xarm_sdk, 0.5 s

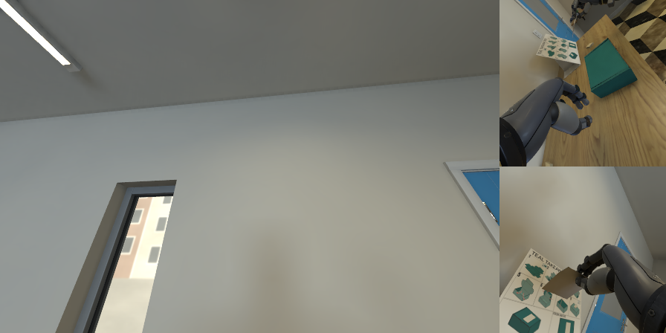R 480 -291 226, 89 -36 -28, 26 -11 96, 0, tips 15 41 124, 23 52 125, 6 53 126, -10 43 56, -22 42 51. L 556 222 188, 10 -13 -99, -10 99 -14, 20, tips 15 -30 124, 24 -65 125, 6 -65 125, -10 -40 66, -21 -39 59. Base. Head 0 -29. Camera 117 -1 731, 88 0 48, 0 -100 0
right.set_servo_cartesian([479.6, -290.7, 225.5, 106.6, 0.1, 67.8])
right.set_gripper_position(0)
right.move_thumb(15.1, 41.4, 124.0)
right.move_index(23.5, 51.6, 124.9)
right.move_middle(5.7, 53.4, 125.5)
right.move_ring(-9.9, 42.9, 56.1)
right.move_little(-21.8, 42.2, 50.5)
left.set_servo_cartesian([556.3, 222.1, 188.4, -172.1, 4.9, -173.8])
left.set_gripper_position(176)
left.move_thumb(14.9, -29.7, 124.1)
left.move_index(23.6, -64.6, 125.0)
left.move_middle(6.0, -64.6, 125.1)
left.move_ring(-9.8, -40.1, 66.2)
left.move_little(-20.9, -38.6, 59.4)
base.move(0.0, 0.0, 0.0)
head.move(0.1, -28.6)

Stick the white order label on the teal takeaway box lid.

right.set_servo_cartesian([480.0, -288.7, 226.0, 106.5, 0.2, 67.7])
right.move_thumb(16.1, 50.5, 120.9)
right.move_index(21.2, 44.1, 121.8)
right.move_middle(5.5, 49.3, 123.7)
right.move_ring(-10.0, 43.1, 56.0)
right.move_little(-21.4, 42.2, 50.4)
left.set_servo_cartesian([555.5, 224.0, 188.2, -172.0, 4.9, -173.8])
left.move_thumb(15.5, -29.5, 123.8)
left.move_index(23.6, -64.7, 125.0)
left.move_middle(6.0, -64.8, 125.1)
left.move_ring(-9.7, -40.2, 66.7)
left.move_little(-20.6, -38.6, 59.4)
base.move(0.0, 0.0, -0.8)
head.move(0.0, -28.5)
